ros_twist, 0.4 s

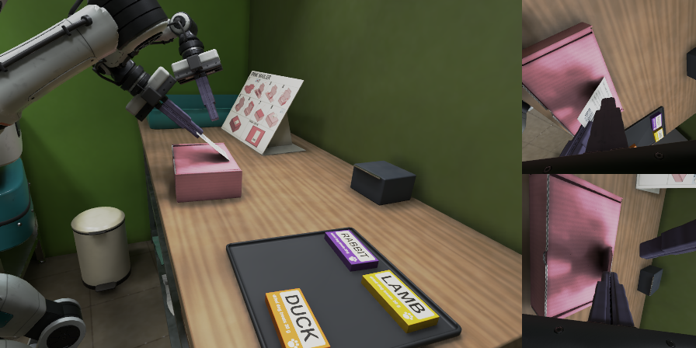R 513 -63 151, 70 -26 -67, 63 -23 75, 0. L 580 -29 181, 9 -49 -87, 81 -47 35, 0. Base. Camera 168 -803 358, 56 74 -37, 81 -59 5

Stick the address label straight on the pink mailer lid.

right_twist: {linear: {x: -0.044, y: 0.017, z: -0.091}, angular: {x: 0.00, y: 0.00, z: 0.00}}
right_gripper: {position: 0.000}
left_twist: {linear: {x: -0.009, y: -0.037, z: -0.049}, angular: {x: 0.00, y: 0.00, z: 0.00}}
left_gripper: {position: 0.000}
cmd_vel: {linear: {x: 0.000, y: 0.000}, angular: {z: 0.000}}
